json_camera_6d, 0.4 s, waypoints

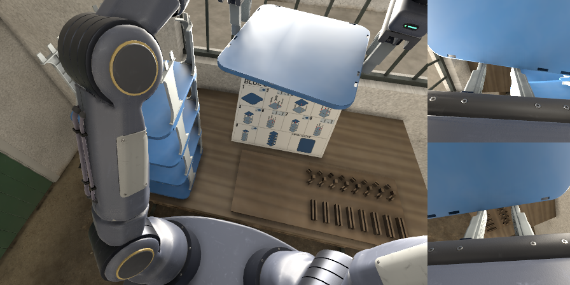R 305 -164 401, 6 39 92, 47 -82 32, 39. L 62 -273 470, 11 42 90, -46 82 -33, 39. Base. Camera 834, 0 -54 -84
{"right": {"position": [0.305, -0.164, 0.401], "rotation": [-0.880, -0.415, 0.232, 0.472, -0.822, 0.319], "gripper": 0.039}, "left": {"position": [0.062, -0.273, 0.470], "rotation": [0.882, 0.376, -0.285, -0.459, 0.824, -0.333], "gripper": 0.039}, "base": [0.000, 0.000, 0.000]}

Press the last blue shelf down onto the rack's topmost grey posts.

{"right": {"position": [0.259, -0.169, 0.335], "rotation": [-0.872, -0.440, 0.217, 0.489, -0.811, 0.321], "gripper": 0.038}, "left": {"position": [0.030, -0.279, 0.406], "rotation": [0.862, 0.393, -0.321, -0.490, 0.810, -0.323], "gripper": 0.039}, "base": [0.000, 0.000, 0.000]}
